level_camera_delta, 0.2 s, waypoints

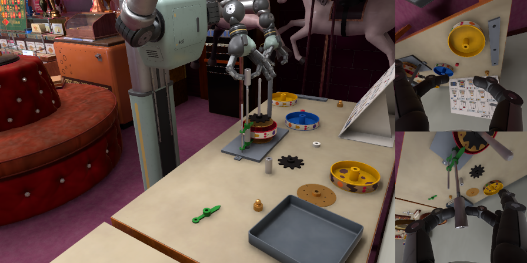R 151 309 1033, 15 87 -47, 98 -6 19, 15, tips 0 -19 129, 23 78 145, 0 14 131, -23 78 145. L 374 404 1553, 19 86 -47, 87 7 49, 41, tips 0 30 129, 23 -103 129, 0 -29 130, -23 -103 129. Base. Camera 1385, -3 43 90, 100 6 0

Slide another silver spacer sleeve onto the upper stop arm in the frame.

R499506500500500501485t500511494i500499500m500481487r500499500 L500500500500500500499t500500500i500500500m500500500r500500500 B500500500
